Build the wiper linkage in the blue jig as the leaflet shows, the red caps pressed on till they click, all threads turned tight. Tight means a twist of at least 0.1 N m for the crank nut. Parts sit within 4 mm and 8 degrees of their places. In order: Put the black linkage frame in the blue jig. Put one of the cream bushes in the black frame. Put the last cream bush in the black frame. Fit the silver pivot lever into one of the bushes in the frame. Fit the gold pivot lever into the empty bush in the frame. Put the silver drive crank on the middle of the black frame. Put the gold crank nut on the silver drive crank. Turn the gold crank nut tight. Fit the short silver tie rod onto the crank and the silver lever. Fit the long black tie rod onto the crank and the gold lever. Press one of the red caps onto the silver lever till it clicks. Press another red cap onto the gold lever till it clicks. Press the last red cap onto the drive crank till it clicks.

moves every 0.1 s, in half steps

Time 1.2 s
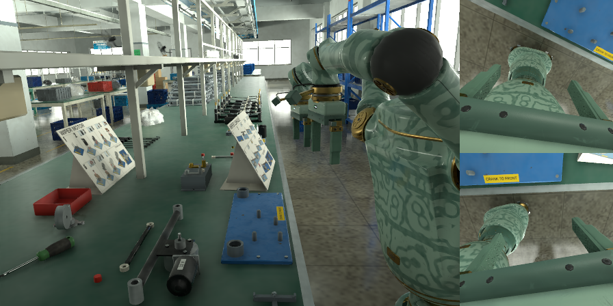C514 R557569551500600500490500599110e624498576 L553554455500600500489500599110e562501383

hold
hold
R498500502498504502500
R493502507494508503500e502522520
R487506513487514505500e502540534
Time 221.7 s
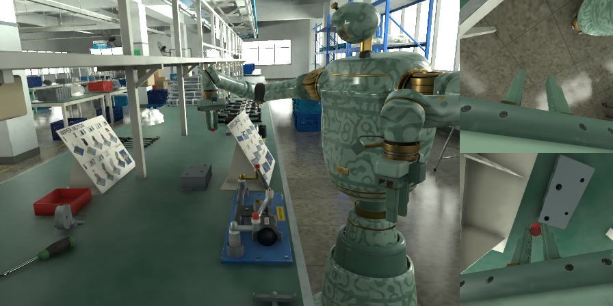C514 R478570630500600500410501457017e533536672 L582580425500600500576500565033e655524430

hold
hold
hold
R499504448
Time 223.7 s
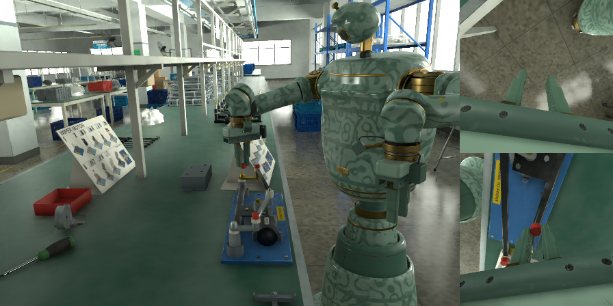C514 R509583530500600501410501457017e513544600 L583581424500600500576500565033e655524430

R568518390e535512395
R568520390e545510394
R563518396498500500500e550506401
R541512436
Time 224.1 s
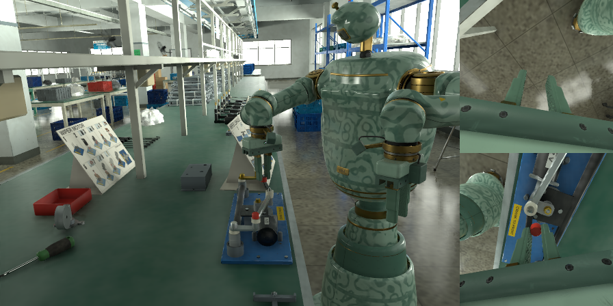C514 R523587507500600501410501457017e522546578 L583581424500600500576500565033e655524430

R514504477
hold
hold
hold
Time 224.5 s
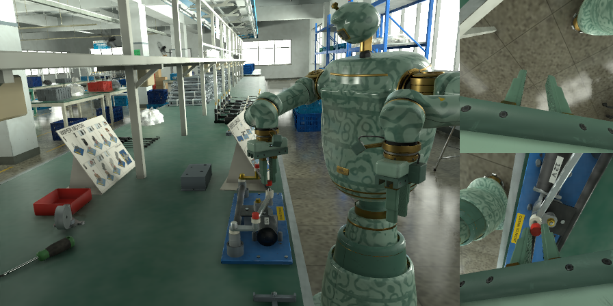C514 R525588504500600500410500457017e524546576 L582581424500600500576500565033e655524430

hold
R502506502500500498500
R502512502
R502512500500500498500
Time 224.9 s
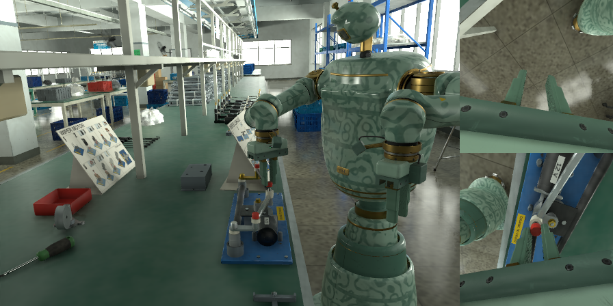C514 R525589504501600500410501457017e524547576 L583581424500600500576500565033e655524430

R500510500
R500510500
R502512502
R502512500
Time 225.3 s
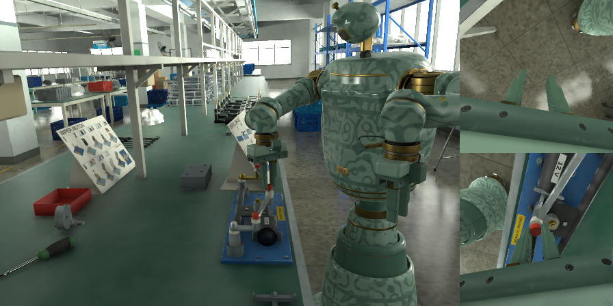C514 R526591504502600501410502457017e525549576 L583580424500600500576500565033e655524430

R500510498
R500508498
R500516498
R500520498
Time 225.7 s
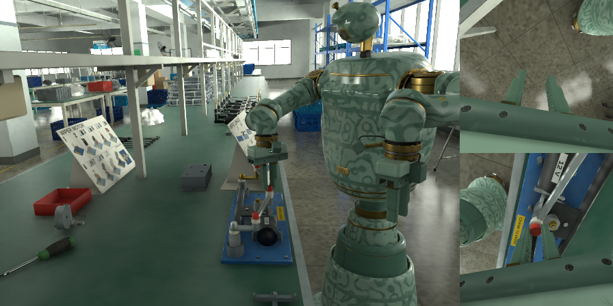C514 R526592504502600500410502457017e525549576 L583580425500600500576500565033e655524430

R500526498
R500528498
R498530498
hold
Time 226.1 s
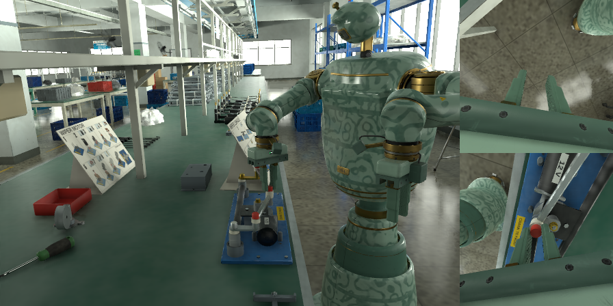C514 R526593504502600500410502457018e525550576 L583580425500600500576500565033e655524430

hold
hold
R498514498
R498506498
R498500498
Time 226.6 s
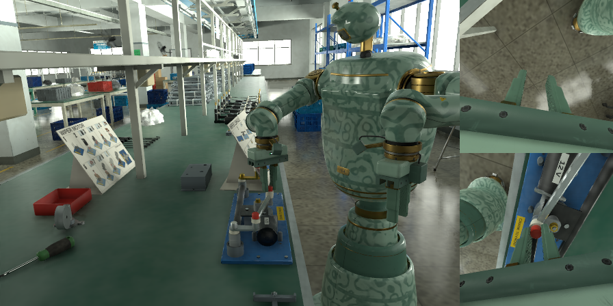C514 R526594504502600501410502457017e525550576 L583581424500600500576500565033e655524430

R498496498
R498494498
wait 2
R498496500
R498498500500500500516
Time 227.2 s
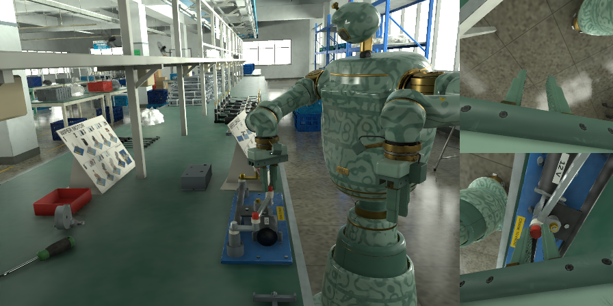C514 R526594504502600501410502457017e525550576 L583580424500600500576500565033e655524430

hold
hold
hold
R504494502
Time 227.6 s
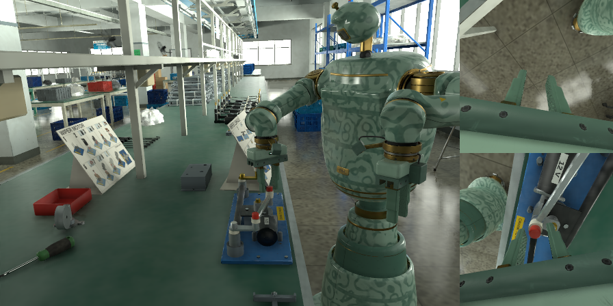C514 R526593504502600501410502457033e525550576 L583581424500600500576500565033e655524430

R513468509
R526442519
R560442542
R584460563e472474539
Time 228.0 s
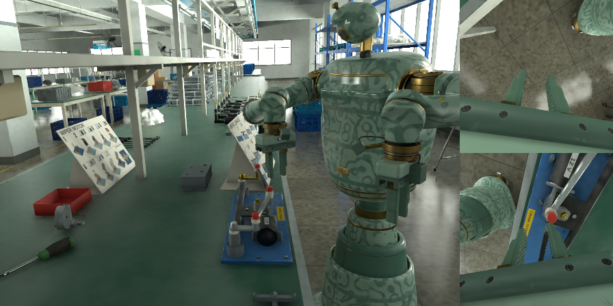C514 R534583510501600500410501457033e521544579 L583581424500600500576500565033e655524430

R563482551502500500500e483488528
R526494523e493494509
Re498498500
hold
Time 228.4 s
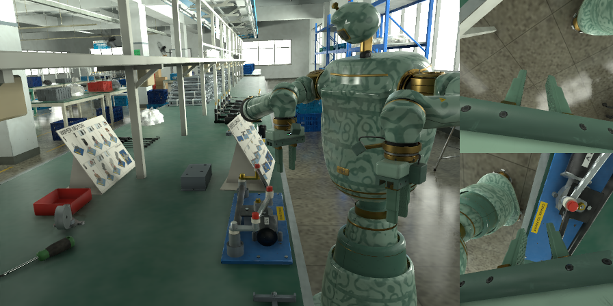C514 R540582514501600500410502457033e518542583 L583581424500600500576500565033e655524430

R502494502
R509470515
R513444528
R516430536
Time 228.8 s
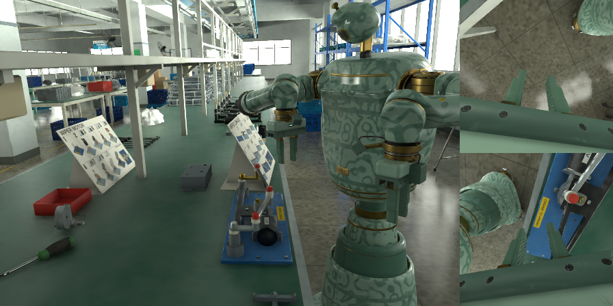C514 R541574518501600500410501457033e517537584 L583581424500600500576500565033e655524430

R514432536e486444519
R510458521
R505484509
hold
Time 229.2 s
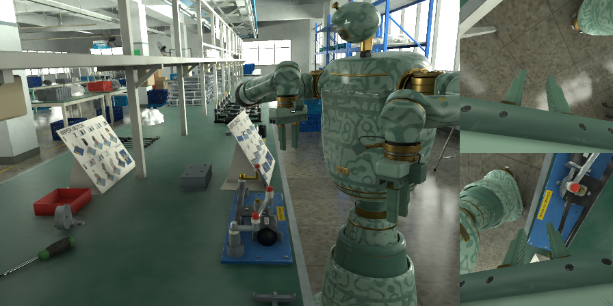C514 R543567522502600500410502457033e515529587 L583581424500600500576500565033e655524430

hold
hold
hold
hold
